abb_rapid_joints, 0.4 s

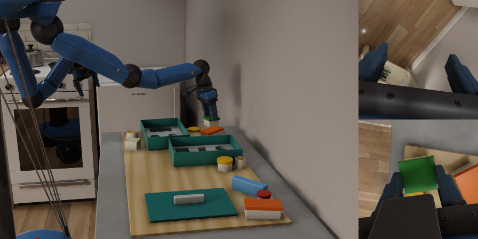R joints 13 51 46 0 -84 -2, 741 -371 77, 24 -5 -97, -21 -98 0, 55. L joints 11 8 125 0 -113 -98, 496 299 118, 35 7 -93, 93 4 35, 94. Torso joints 643. Base. Camera -576 -1782 627, 60 75 -28, 78 -63 -1
T_ROB_R: MoveAbsJ [13.4,51.1,46.5,0.4,-83.6,-1.5], vmax, fine, tool0;
T_ROB_R: g_MoveTo 55.1;
T_ROB_L: MoveAbsJ [11.3,8.4,125.5,-0.1,-112.8,-98.4], vmax, fine, tool0;
T_ROB_L: g_MoveTo 94.0;
Set_torso [643.1];
Set_base [0.0,0.0,0.0];

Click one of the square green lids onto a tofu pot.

T_ROB_R: MoveAbsJ [13.4,51.1,43.3,0.4,-80.4,-1.6], vmax, fine, tool0;
T_ROB_R: g_MoveTo 45.2;
T_ROB_L: MoveAbsJ [11.3,8.3,125.5,-0.1,-112.8,-98.5], vmax, fine, tool0;
Set_base [0.0,0.1,0.0];
